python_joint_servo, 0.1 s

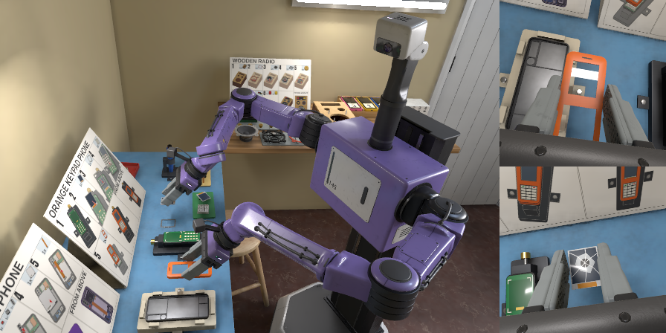R joints 101 65 78 116 26 90 53, 577 -305 111, 61 -24 -76, -37 -93 0, 33. L joints 94 24 84 95 38 69 41, 615 -22 107, 63 -27 -73, -39 -92 1, 47. Torso joints 655. Base. Camera 829 585 848, -43 -71 -56, -87 48 7
right.servo_j([1.757, 1.131, 1.358, 2.033, 0.458, 1.571, 0.921])
right.gripper.move(0.033)
left.servo_j([1.638, 0.426, 1.466, 1.662, 0.670, 1.199, 0.707])
left.gripper.move(0.047)
torso.move(0.655)
base.move(0.000, 0.000, 0.000)

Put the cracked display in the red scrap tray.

right.servo_j([1.806, 1.347, 1.368, 2.055, 0.553, 1.483, 0.742])
right.gripper.move(0.031)
left.servo_j([1.638, 0.426, 1.465, 1.661, 0.670, 1.200, 0.707])
left.gripper.move(0.038)
